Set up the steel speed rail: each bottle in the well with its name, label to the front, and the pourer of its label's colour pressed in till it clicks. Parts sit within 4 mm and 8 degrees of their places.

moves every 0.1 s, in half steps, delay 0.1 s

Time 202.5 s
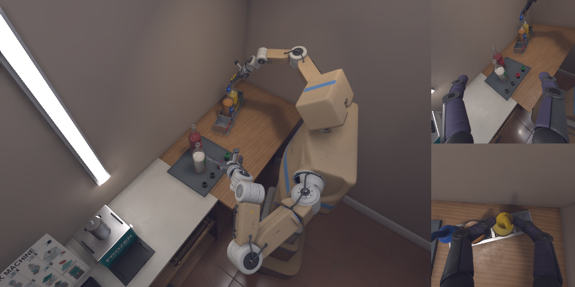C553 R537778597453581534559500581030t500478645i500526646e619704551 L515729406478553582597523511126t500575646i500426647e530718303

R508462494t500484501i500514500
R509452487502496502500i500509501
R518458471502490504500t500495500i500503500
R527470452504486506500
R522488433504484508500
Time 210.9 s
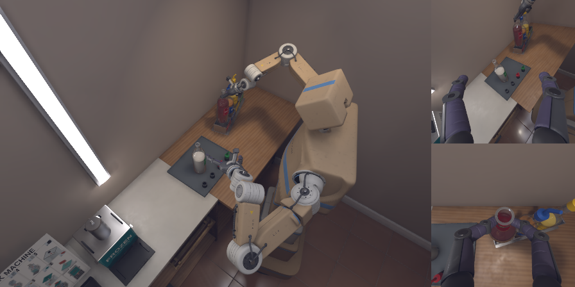C553 R519770551447572544563500577019t500483645i500519646e601695542 L515729406478553582597523511126t500575646i500426647e530718303

hold
R504492494
hold
R502490494
hold
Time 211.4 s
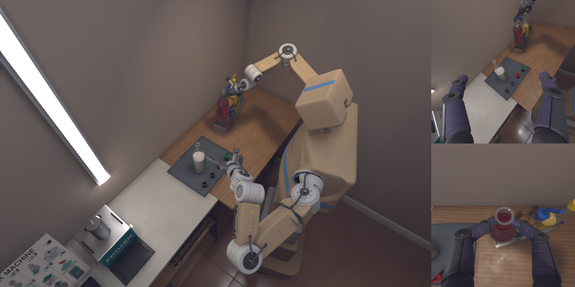C553 R519770550447572544563500577019t500483645i500519646e600695542 L515729406478553582597523511126t500575646i500426647e530718303

hold
R504494498
R506498500
R506508500
R504518500
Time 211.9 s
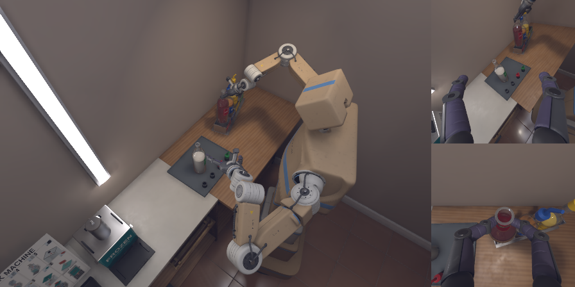C553 R519771551447572544563500577019t500483645i500519646e600696542 L515729406478553582597523511126t500575646i500426647e530718303

R504532500
R504544498
R504548496502498500500
R502544496
R502534496
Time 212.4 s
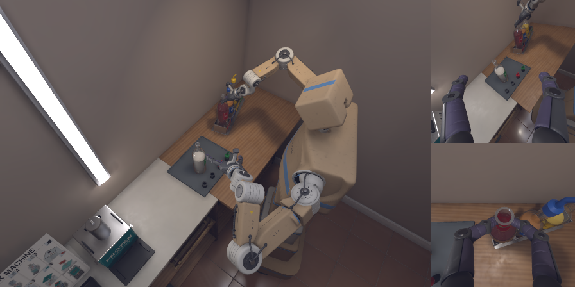C553 R519783551447572544563499578019t500483645i500519646e598703542 L515729406478553582597523511126t500575646i500426647e530718303

R504524496
R504510496e500518500
R504502498e502516502
Re500510502
hold
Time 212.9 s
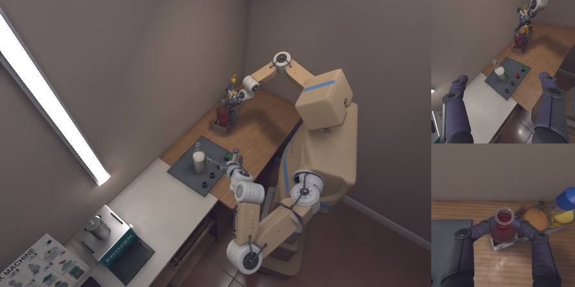C553 R518790551446572544563500578019t500483645i500519646e598708543 L515729406478553582597523511126t500575646i500426647e530718303

R504492496
hold
R502496498t500522489i500466482
Rt500508497i500487496
R504498498t500499500i500501500
R504498498t500497500i500503500
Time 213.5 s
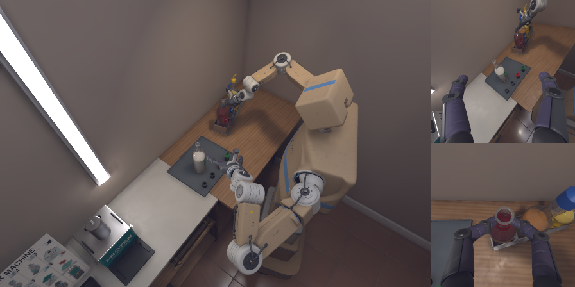C553 R518790551446572544563500578021t500482645i500520646e598708543 L515729405478553582597523511126t500575646i500426647e530718303

Rt500496500i500504500
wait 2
Rt500499500
Rt500498501i500501500
Rt500498501
R504498500t500498501
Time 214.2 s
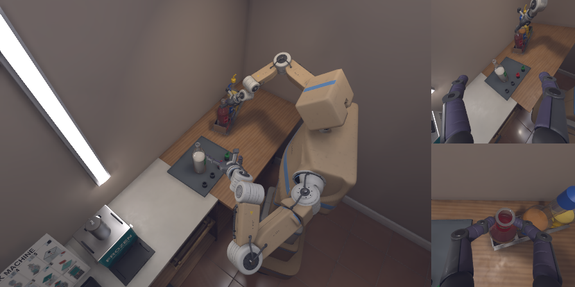C553 R518790551446572544563500578032t500476646i500524647e598708543 L515729405478553582597523511126t500575646i500426647e530718303

hold
R504498500t500499500
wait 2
R502488498t500488500i500512500
R504476498t500487500i500514500
R508470492498498498500i500512500
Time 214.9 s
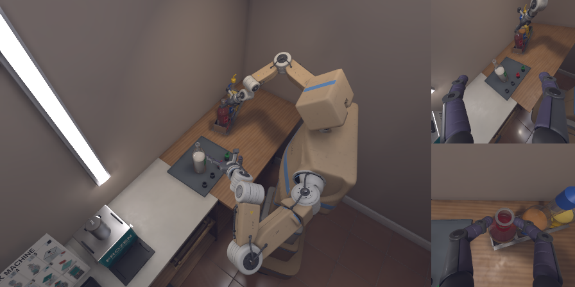C553 R519788551446572544563499578049t500466646i500532647e599707543 L515729405478553582597523511126t500575646i500426647e530718303

R511472479t500495500
R516492461498496498500
R518514441498494498500
R515530419498494498500
R506538405500494498500
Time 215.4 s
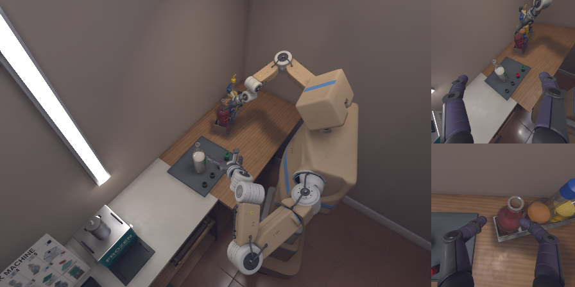C553 R522788541446574540560500580059t500462646i500538647e598706543 L515729405478553582597523511126t500575646i500426647e530718303

R500538400500494498500
R496538392498494498500
R494534394498494498500e428524432
R496534396500494498500
R496536394500494498500
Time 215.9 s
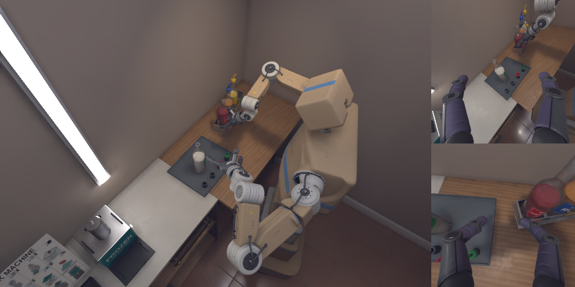C553 R520800510445575536554500584059t500462646i500538647e577715525 L515729405478553582597523511126t500575646i500426647e530718303

R496536396498496498500
R498538398
R498538400500498500500
R500540398500498500500e468534398
R500540400e476528393
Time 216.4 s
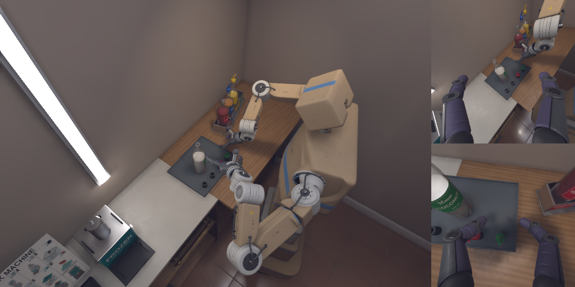C553 R519811482445576534552500585059t500462646i500538647e566726500 L515729405478553582597523511126t500575646i500426647e530718303

R498536406e486528405
R499530420498498500500e500534426
R503522444e503528452
R504512468e504518470
R503504486
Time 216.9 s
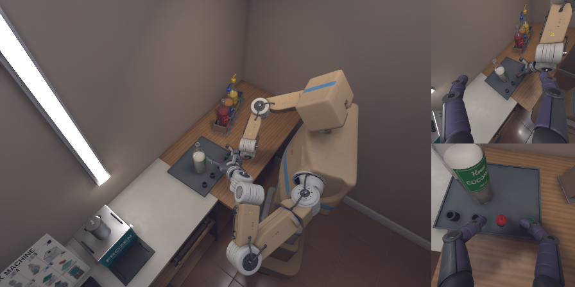C553 R518819463445576534552500585059t500462646i500538647e565733481 L515729405478553582597523511126t500575646i500426647e529718303

hold
hold
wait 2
R502496502
R502496504
hold
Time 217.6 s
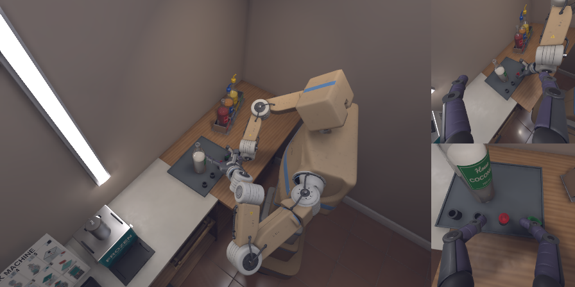C553 R518819462445576533552500586059t500462646i500538647e565733481 L515729405478553582597523511126t500575646i500426647e530718303

R502496504
hold
hold
R502502502t500505500i500495500
R500510502
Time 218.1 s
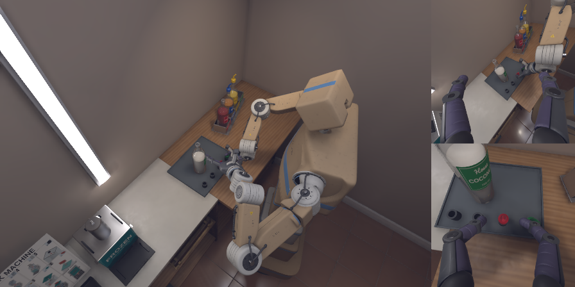C553 R517819463445576533552500586058t500462646i500537647e565733481 L515729405478553582597523511126t500575646i500426647e530718303

R498522504t500505500i500495500
R494534506t500505500i500495500e508526502
R492546508t500505500i500495500e514540507
R491550511t500505500i500495500e518544507
R493546510t500506500i500495500e514532501
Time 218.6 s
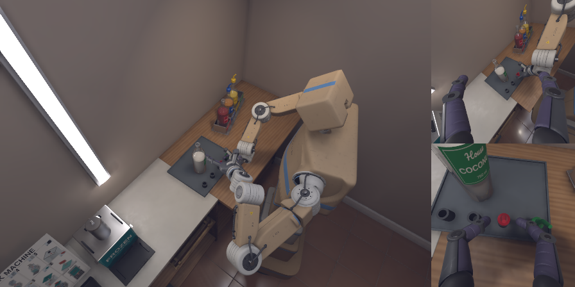C553 R515828464445576534552500586044t500470646i500530647e567739481 L515729405478553582597523511126t500575646i500426647e530718303

R494540508t500506500i500495500e512528499
R496526504t500506500i500495500e512526501
R500514504t500506500i500495500
R502504504t500506500i500495500
Rt500506500i500495500
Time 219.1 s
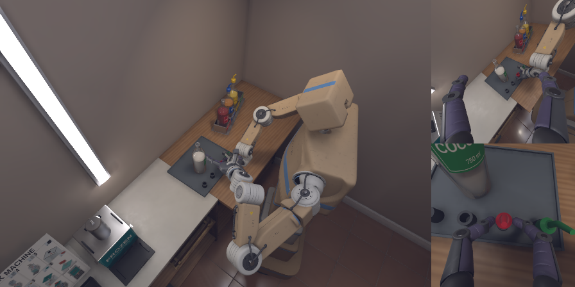C553 R513837466445576534552500586027t500479646i500523647e570746482 L515729405478553582597523511126t500575646i500426647e530718303

Rt500507498i500490497
Rt500522489i500467484
Rt500535479i500451467
R502490500t500538475i500447461
R502478500i500447461
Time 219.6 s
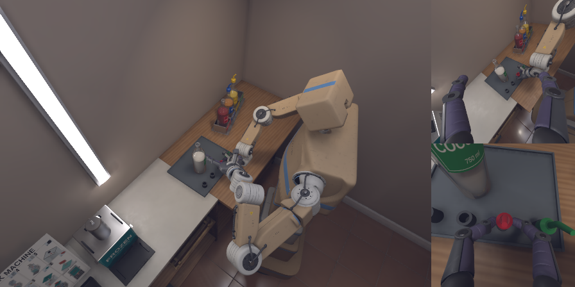C553 R513837466445576533552500586022t500483645i500521646e570746482 L515729405478553582597523511126t500575646i500426647e530718303

R504460502
R504446504t500536477
R503434510
R501428520500500498500
R500428540500498498500
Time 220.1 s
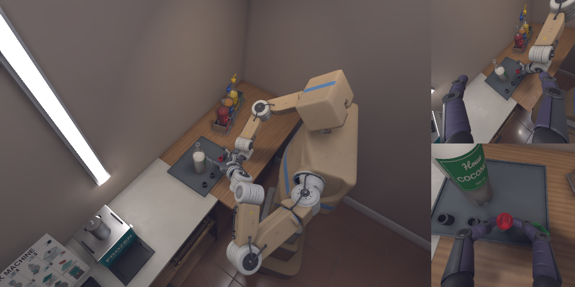C553 R513822467445577533551500586022t500483645i500522646e567739489 L515729405478553582597523511126t500575646i500426647e530718303

R500432560500494498500
R499436576500492498500
R499440586500492498500
R499442590500494500500
R498440592500492500500
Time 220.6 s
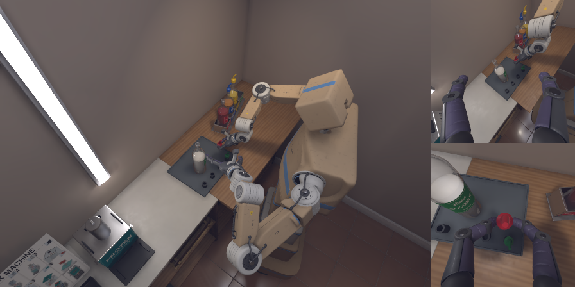C553 R512807485444577529546500589022t500483645i500522646e568728506 L515729405478553582597523511126t500575646i500426647e530718303

R497438590500492498500
R497438590500494498500
R497440590500494500500
R497440588
R497438590500496502500
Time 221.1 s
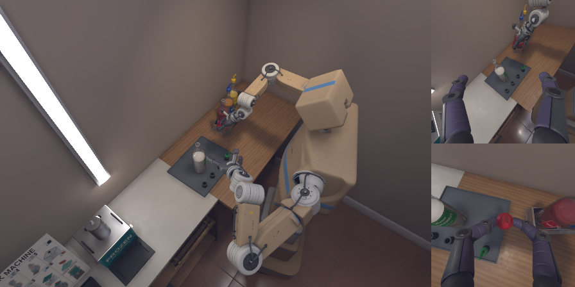C553 R511790511442578525540500592022t500483645i500522646e584712532 L515729405478553582597523511126t500575646i500426647e530718303

R497440588500496502500
R497442590500496502500
R499446588500494502500
R502448592502492502500
R504452594502492502500
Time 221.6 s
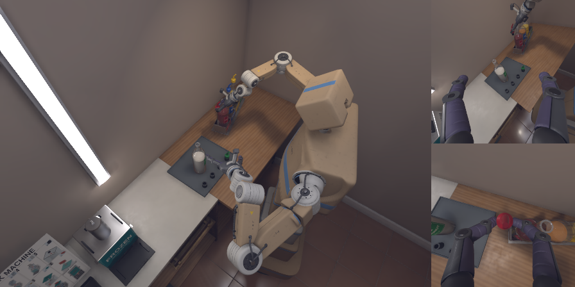C553 R510775536440577522535500594022t500483645i500522646e600706543 L515729405478553582597523511126t500575646i500426647e530718303

R507462586500492500500
R508468574500492500500
R505476552500494502500
R504484532500496502500
hold
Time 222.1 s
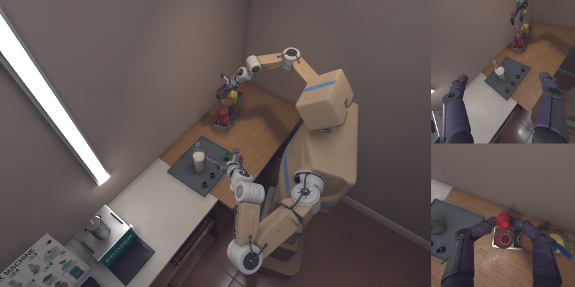C553 R511768553438576518529500596022t500483645i500522646e608704547 L515729406478553582597523511126t500575646i500426647e530718303

R502496502
hold
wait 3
R502496496
R502498494
hold
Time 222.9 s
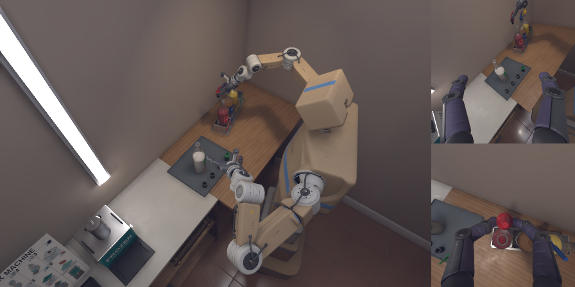C553 R511768554438576519529500596022t500483645i500522646e608704547 L515729406478553582597523511126t500575646i500426647e530718303

hold
hold
R512496495500498500500
R522496493
R533498490500496500500
R541504488500494500500
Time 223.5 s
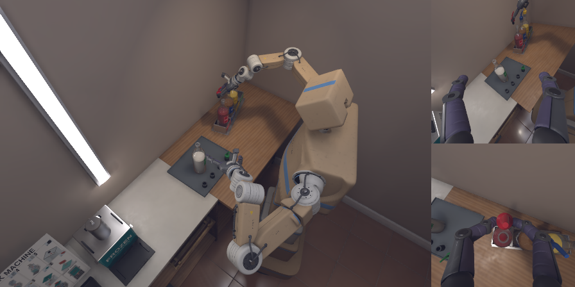C553 R513768552438576518528500596022t500483645i500522646e612704549 L515729406478553582597523510126t500575646i500426647e530718303

R533512490
R522522493500498500500
R508528496
R504534498
R502532500
